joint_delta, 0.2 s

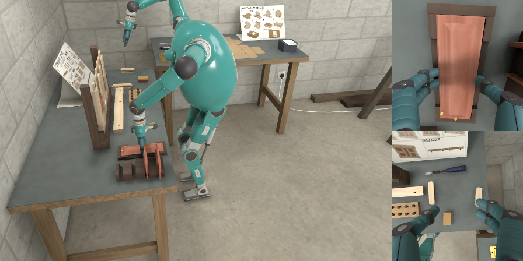R joints 45 119 -28 124 -75 63 -55, 404 -406 1023, 30 0 -95, -3 -100 -1, 68, tips 0 -43 145, 12 42 146, -12 42 146. L joints 91 97 -112 108 92 -48 -64, 363 461 782, -1 -1 -100, 1 100 -1, 64, tips 0 40 145, 12 -40 146, -12 -40 146. Torso joints 453. Base. Camera 352 1660 1703, -17 -80 -57, -98 20 1

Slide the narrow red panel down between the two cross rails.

R500501499500501498499501i500500500 L506507504507497488503485t500469491i500525495m500525495 B500500500
